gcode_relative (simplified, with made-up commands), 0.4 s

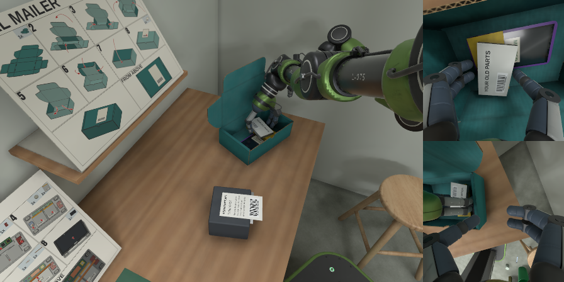R 596 -204 131, 25 23 -94, 13 -97 -20, 42, tips 0 -30 129, 12 29 131, -12 29 131. L 606 -63 40, -1 -1 -100, 17 99 -1, 69, tips 0 43 145, 12 -43 147, -12 -42 146. Camera 62 541 740, 59 -41 -70, -58 -82 -1

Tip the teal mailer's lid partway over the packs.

T2 G91 G1 X0.2 Y-0.7 Z15.0 A0.0 B0.0 C0.0 S68.2
